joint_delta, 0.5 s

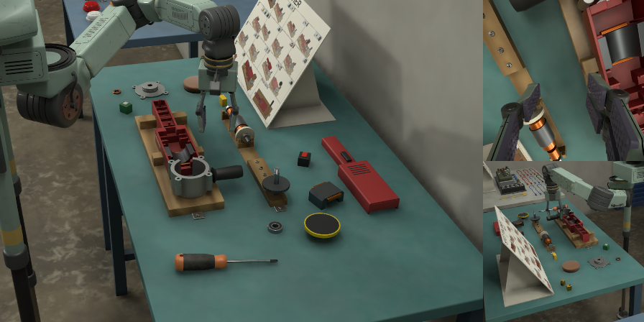R joints -51 105 68 121 65 100 36, 588 -84 111, -1 0 -100, -93 36 0, 56. Torso joints 617. Base. Camera 178 -1494 974, 26 79 -55, 95 -30 3

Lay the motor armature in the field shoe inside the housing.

R426482553398566504508500 B500500500
